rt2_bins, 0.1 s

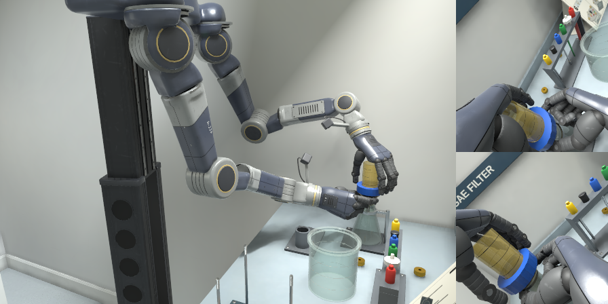R 537 102 143, 82 55 -18, 56 -83 0, 21, tips 14 22 124, 15 71 125, 6 45 63, -10 43 56, -22 41 51. L 539 102 181, 0 0 -100, -62 79 0, 80, tips 15 1 124, 22 -93 126, 4 -94 126, -12 -95 122, -27 -93 108. Base. Camera 337 -881 555, -19 94 -28, 98 19 -4

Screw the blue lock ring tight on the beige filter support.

0 128 128 128 128 128 128 241 128 128 128 128 128 128 128 128 128 128 128 128 128 128 128 128 128 128 128 129 168 43 128 128 128 127 127 127 128 128 128 128 128 128 128 128 128 128 128 128
